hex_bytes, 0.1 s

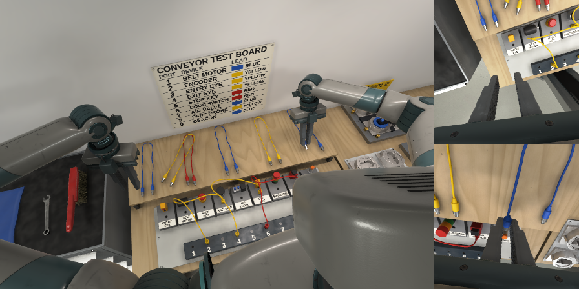R 327 858 556, 9 93 -35, 98 -1 22, 13. L -311 652 286, 1 99 -16, 100 0 6, 30. Base. Camera 1861, -5 84 54, 100 6 0

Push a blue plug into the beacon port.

7C27477CE8088EA820FFF800800800800800800C4D800800800
